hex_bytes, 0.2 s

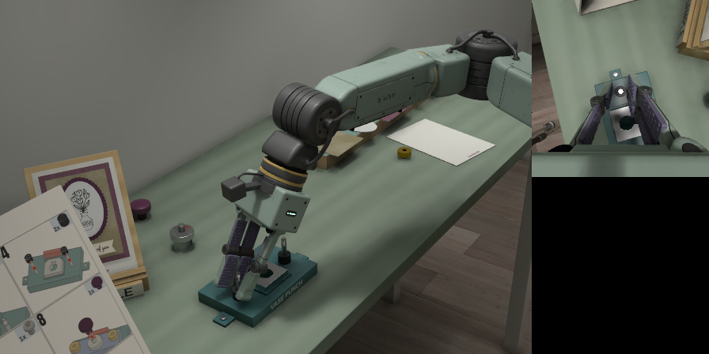R -63 614 821, -41 87 -29, -59 0 81, 24. Base. Camera 660, -2 48 88, 100 4 0

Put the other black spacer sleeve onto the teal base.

81E8047D2800800800CB6800800800
